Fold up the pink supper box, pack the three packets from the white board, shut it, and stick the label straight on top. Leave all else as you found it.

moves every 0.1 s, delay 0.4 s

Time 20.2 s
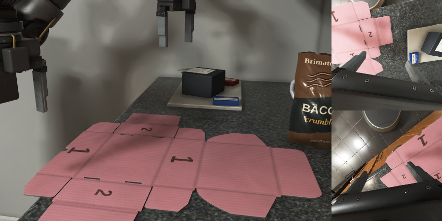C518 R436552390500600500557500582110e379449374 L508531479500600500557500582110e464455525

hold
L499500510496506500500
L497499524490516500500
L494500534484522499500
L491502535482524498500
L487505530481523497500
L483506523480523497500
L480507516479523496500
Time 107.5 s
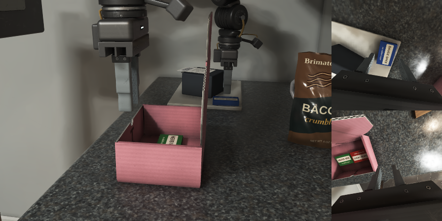C518 R487542377502600499485500401031e437452346 L548573512500600500485500401066e503475544

hold
L500500500500500500497
hold
L500500500
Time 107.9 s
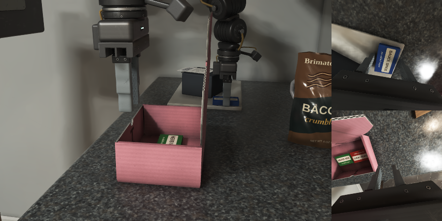C518 R487542377502600499485500401031e437452346 L548580512500600500485500401066e503481542

L500500500500500500497
hold
L500500500500500500497
hold
L500500500500500500497
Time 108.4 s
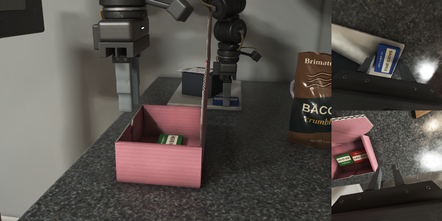C518 R487542377502600499485500401031e437452346 L548581512500600500485500401060e503481542

hold
L500499500500500500497
hold
L500500500500500500497
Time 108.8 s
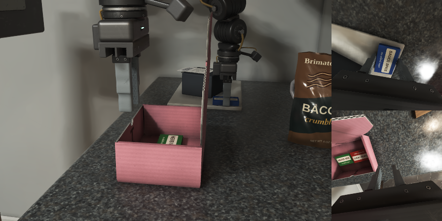C518 R487542377502600499485500401031e437452346 L548581512500600500485500401057e503481542

hold
hold
hold
hold
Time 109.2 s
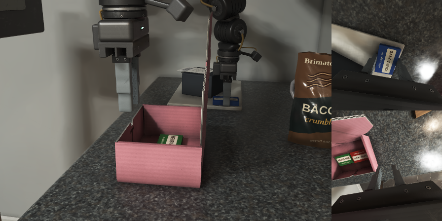C518 R487542377502600499485500401031e437452346 L549581512500600500485500401051e503481542

L499475500
L499450499
L498439498500499500500
L492445495500496500500
L481459484500489500500
L469474473500482500500e496484504
L458488463500476501500e498486496
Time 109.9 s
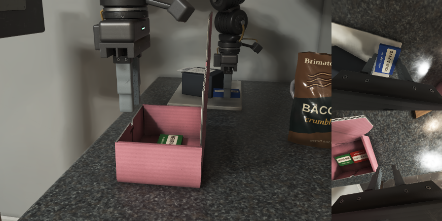C518 R487542377502600499485500401031e437452346 L549571512500600500485500401051e503475544

L451495457500472501500e500489491
L447498453500470501500e502488482
L447500453500470501500e504492475
L448501452500469501500e505496469
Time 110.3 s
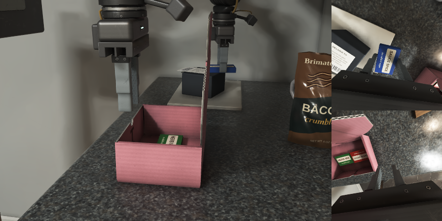C518 R487542377502600499485500401031e437452346 L541553506501600500500500400051e501465548

L452501450500469501500e506500462
L462502447500471501500e504496452
L471503444500473500500e501495444
L482504440500474500500e499502442
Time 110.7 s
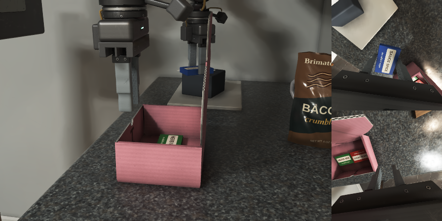C518 R487542377502600499485500401031e437452346 L520552487501600500541500409051e501460541

L491505437499474501500e497510443
L497506436499475501500e493512441
L499506436500476500500
L500506436500476500500
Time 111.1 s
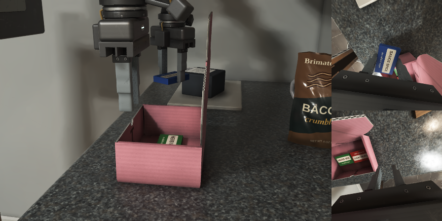C518 R487542377502600499485500401031e437452346 L504553466501600500575500433051e503459521

L499505438499477499500e478507441
L499503461499486499500e483499463
hold
hold
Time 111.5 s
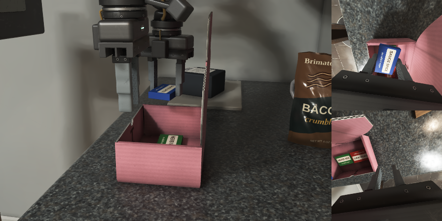C518 R487542377502600499485500401031e437452346 L501555439500600501594500465051e499463496

hold
hold
L500499499500500500500
L500503498
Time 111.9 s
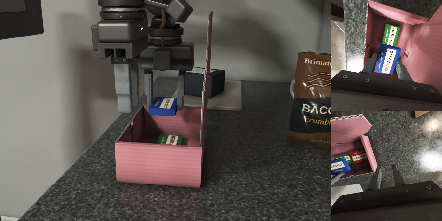C518 R487542377502600500485500401031e437452346 L500556422500600500599500486051e493465479

L501519499
L501537501
L501543502
L502540501
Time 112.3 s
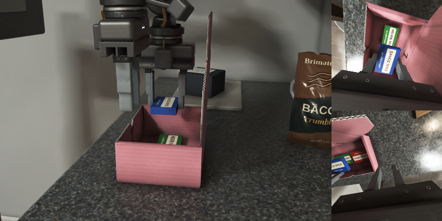C518 R487542377502600499485500401031e437452346 L501556423500600500599500486051e493465479

L501531500
L499521500500500500512
L499511500
hold
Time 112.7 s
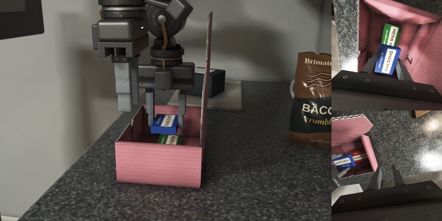C518 R487542377502600499485500401031e437452346 L501569422500600500599500486051e493474478

hold
hold
L500500500
hold
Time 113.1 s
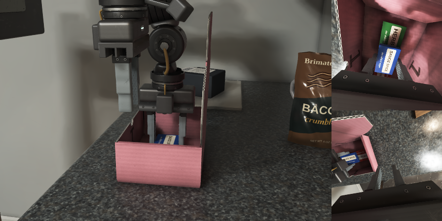C518 R487542377502600499485500401031e437452346 L502579422500600500599500486052e493481476

hold
L499474500e502478504
L499450502e502460508
L499441508500506499500
L498450517500514500500
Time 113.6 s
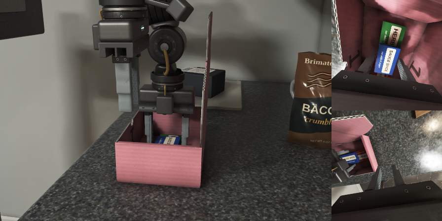C518 R487542377502600499485500401031e437452346 L502579422500600500599500486063e493481476

L499463531500527500500
R501500501500500500520 L500475546500539500500
R503500500500497500500 L501483555501547500500
R505499499499492499500 L501486559501550500500e507473551
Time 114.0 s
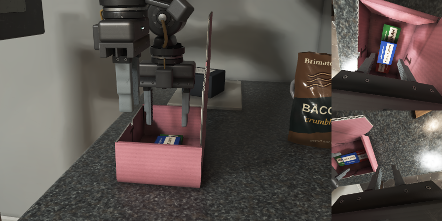C518 R487542377502600500485500401031e437452346 L501563424500600500599499483063e494469480

R510498496499483497500 L500487559501551500500e503473552
R514497495498475495500 L500487555501550500497e500477550
R517498494498471494500 L505488547501551499500e497481541
R518498493498470494500 L511489535502552497497e495483530
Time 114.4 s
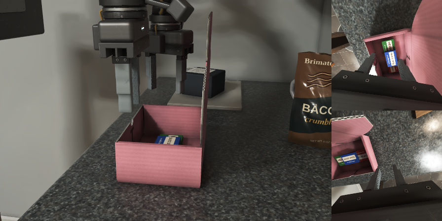C518 R487542377502600500486500401042e437452346 L501551440501600499578499437063e498456497

R518498493498470494500 L518491521502552494500e494485517
R518498493498471494500 L523493509502552491497
R518497494498470494500 L526493502502553490500e499497512
R517498494498470494500 L526493500502553490497e501503515
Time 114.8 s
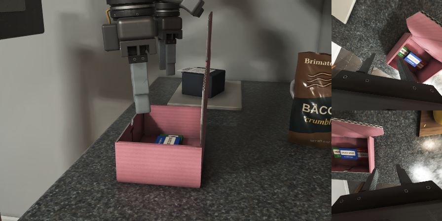C518 R493541375508600499518497402051e437451347 L502545463502600500515499401060e498446517

R517497495498470494500 L527493500501553490500e500501517
R516498496498472495500 L526494500501549490500e502506520
R510498498499482496500 L516496499501531493500e503509516
R504500499 L505499500500512497500
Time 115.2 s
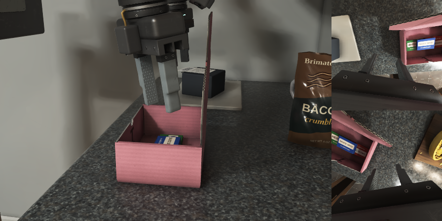C518 R500540372517599501557492418051e436450347 L511542469512599497443505418054e497441524

hold
hold
hold
hold
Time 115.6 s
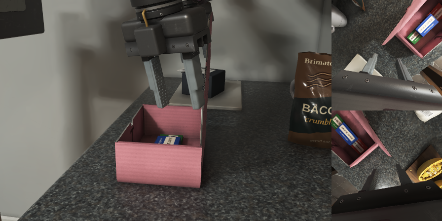C518 R506540371522597506582485445051e436449346 L521540469520597488406515469051e497444531

hold
R500500499
R500500499
hold
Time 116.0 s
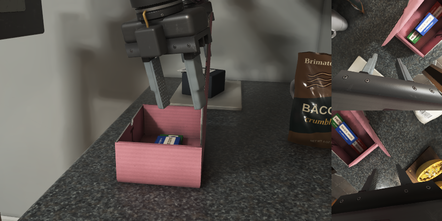C518 R506539370523597506582484445051e436449346 L521539469521597487406516471051e497444532

hold
hold
R508499501499492503492 L509499500502509503492
R516498502498484506500 L517499498503517505500
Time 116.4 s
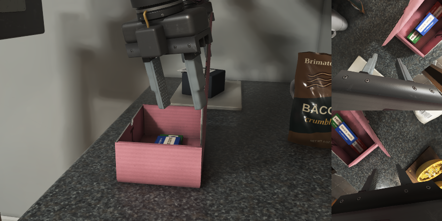C518 R507540370523597506582484445051e436449346 L521540469520597487406516471051e498444532

R518499507498482506500e522506529 L517499493503518506500
R515500513499484506493e520507529 L512500488503516506493
R510499519499487505500e518505529 L505499481502513505500
R505498521499490504492e515502528 L499498477501510504492
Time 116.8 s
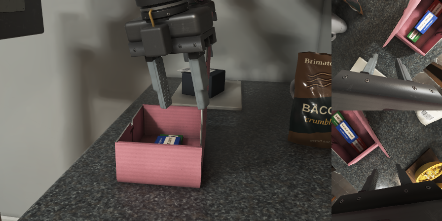C518 R508539370520598507587486452050e437449348 L523539468517598487403514479043e498444531

R501499515500494503500 L497498483501506502500
R500500506500498501492 L498499493501502501492
R500500502 L500500500500500500500
R500500501500500500492 L500500501500500500492
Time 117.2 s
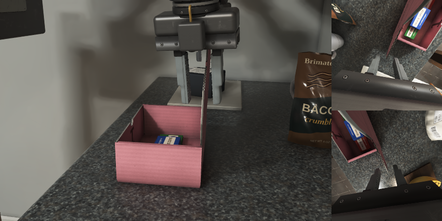C518 R515539376510599509596493472029e446452360 L527539462506599488400506501029e498445524

R500499500
R500499500500501500495 L500500500500500500495
hold
R500500500500500500497 L500500500500500500497
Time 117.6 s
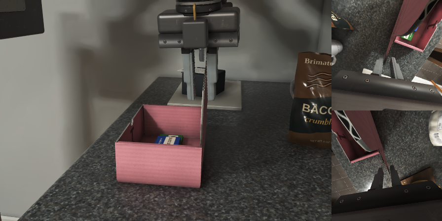C518 R515539379508599509597495475013e448452365 L527539459504599489400505504013e498445519

R496500501500505499500 L495500500499495499500
R488500503501513499500 L488500500499486499500
R481501506501523498500 L481501499498477498500
R479502509502530497500 L478502497497470498500
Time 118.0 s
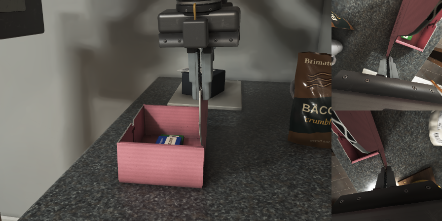C518 R515539379507599509597495475003e448452365 L527539459504599489400505505003e498445519

R479503512503536496500 L476502493496464497500e500501498
R481503515504542495500 L476503490495458497500e500500490
R484504518505544496500 L479503487494456498500e500502482
R488503520505544497500 L483502485494456499500e500504476
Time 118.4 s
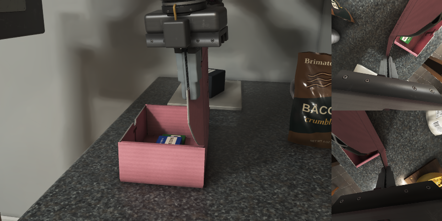C518 R510539381512599508588493453002e445451359 L521539460509599489402507481002e498446521

R492503520506542497500 L487502483494458499500e499503473
R496503520506539496500 L491502483494460499500e498503472
R497505518506535495500 L492504484494464498500
R497506516505530493500 L493505486493470495500
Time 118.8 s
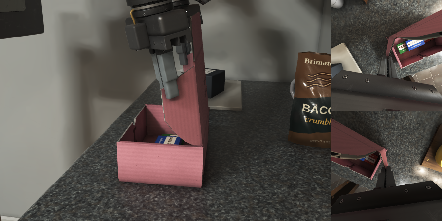C518 R502540387521598502545492411002e441454350 L512540456520598491431508428002e499446519

R495510512503522488500 L491509490494479490500
R491516507501511483500 L488514496495489485500e493503469
R488521503499503481500 L486519499496497481500e488501460
R487525501499499482500e500519493 L487522501497500482500e486505455
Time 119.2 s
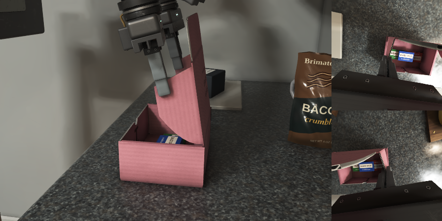C518 R500541394527596496491499400002e443456353 L509542449527596495480501402002e498448507

R489526500499499485500e502522496 L489524500498501485500e484511452
R491527501500499488500e504526498 L491525501498501487500e480514449
R493527501500499491500 L494524501498501490516e478517453
R496525500500499492500 L496522500499500492500e481521461
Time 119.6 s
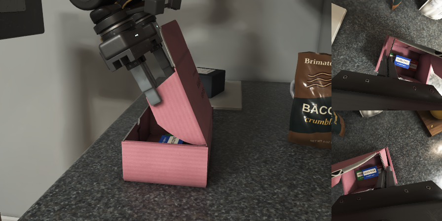C518 R497547397551586491477503403002e444462351 L504547448551586493493496400002e495449494

R498520500500499496500 L496515500500500495500
L496505500
L489496502
L480491504e479487481
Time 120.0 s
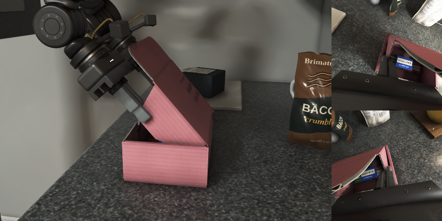C518 R493555398569572490479506402002e445470352 L500556448568573489491493401007e486454472

R499505500500500503500 L480490513498501503500e482480488
L489491527496500507500e507480516
L502494538493498512492e531478550
L514497541491494515500e547479583
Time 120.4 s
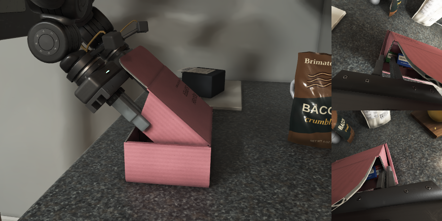C518 R493558398572569490480507402002e446475352 L496557449570571489491493401018e481458464

L523498536490488518494e550485612
L532499522489479522496e541495621
L540499508488472525497e528513612
L547500500488466528500e517524586
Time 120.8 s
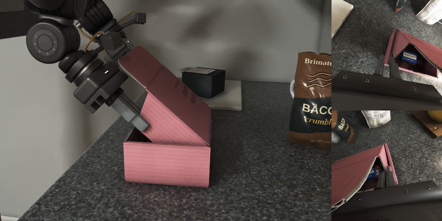C518 R492558398572569490480507402002e446475352 L493554460561577484494485401010e482450469

L547500498488464528500
L531499497492476518500
hold
hold
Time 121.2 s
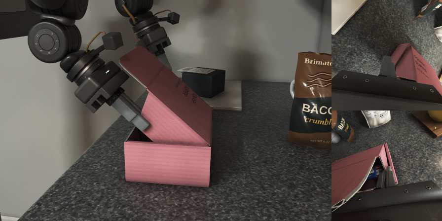C518 R492558398572569490480507402002e446475352 L507553468538591487533474409000e499448514

hold
hold
hold
hold
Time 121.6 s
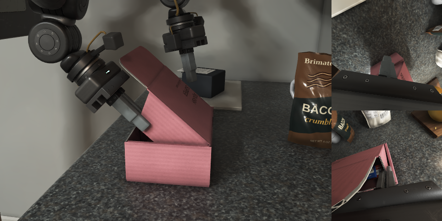C518 R493558398572569490480507402002e446475352 L518553467521597487562476425000e501455529

L501501499
hold
hold
hold
L516502491498485509500
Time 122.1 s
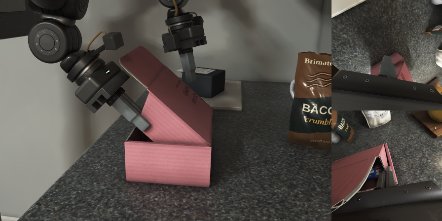C518 R493558398572569490480507402002e446475352 L518553467522597487562476425000e501454528

L530505480496471517500
L533509468498467517500
L527513459502469513500
L519515451505472508500
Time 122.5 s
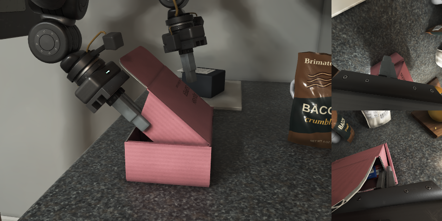C518 R493558398572569490480507402002e446475352 L518554467521597487563477426000e501455528

L513518448507476505500
L505522453506483503500
L499526461504489501500
L496528473502495500500
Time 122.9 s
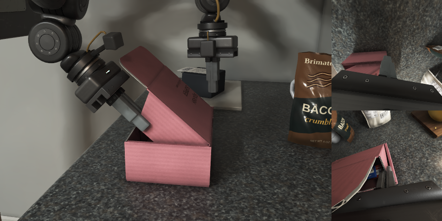C518 R493558398572569490480507402002e446475352 L531559450503600494595496468000e502465505

R500504499500500503516 L495528483
L496525492
R500504499 L497520497
L499512500
